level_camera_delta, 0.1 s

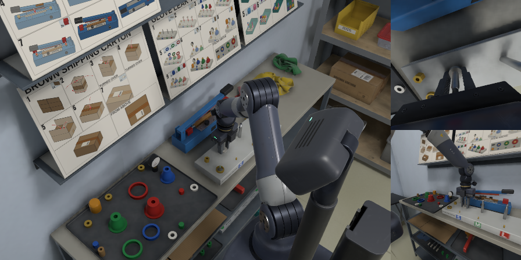R 120 1218 1102, 0 100 0, 68 0 73, 29. Base. Camera 2114, 0 71 70, 100 0 0

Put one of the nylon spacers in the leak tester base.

R500503499500500500492 B500500500
